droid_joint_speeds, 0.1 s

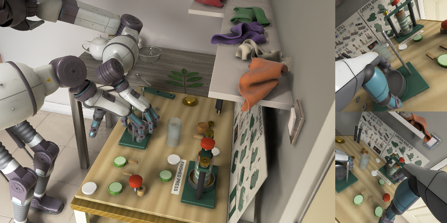R joints 109 69 -82 128 62 -66 47, 639 -236 228, 0 0 -100, 96 28 0, 119, tips 21 -14 152, 30 130 154, 6 130 154. L joints 89 39 -85 124 28 -88 85, 622 31 53, 2 -1 -100, -100 -2 -2, 94, tips 22 -1 153, 34 -116 155, 9 -116 154. Torso joints 451. Base. Camera 936 -907 841, -16 80 -58, 97 24 6

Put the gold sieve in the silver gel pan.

[0.00, 0.00, 0.00, 0.00, 0.00, 0.00, 0.00, 0.00, 0.000, 0.000, 0.000, 0.000, 0.000, 0.000, 0.000, 0.000, 0.000, 0.01, 0.00, 0.01, 0.01, 0.01, -0.01, 0.00, 0.20, 0.000, 0.000, 0.000, 0.000, 0.000, 0.000, 0.000, 0.000, 0.000, 0.000, 0.000, 0.000, 0.00]
